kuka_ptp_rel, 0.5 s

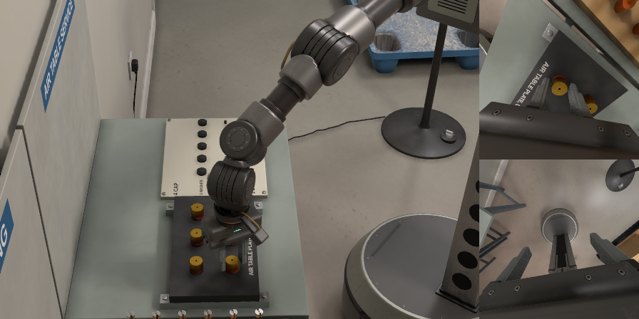R joints 122 10 -84 137 -73 29 -137, 310 -66 1236, 0 0 -100, 0 -100 0, 110. L joints 47 84 -122 36 -23 48 -131, 139 884 915, 0 0 -100, 46 89 0, 36. Torso joints 869. Camera -547 1775 2088, 47 -62 -63, -80 -60 1

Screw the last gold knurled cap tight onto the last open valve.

R: PTP_REL {A1 -0.02, A2 0.09, A3 -0.02, A4 0.02, A5 -0.01, A6 -0.01, A7 -0.08}
L: PTP_REL {A1 -10.09, A2 -1.21, A3 15.89, A4 -4.09, A5 -8.88, A6 -0.16, A7 51.19}
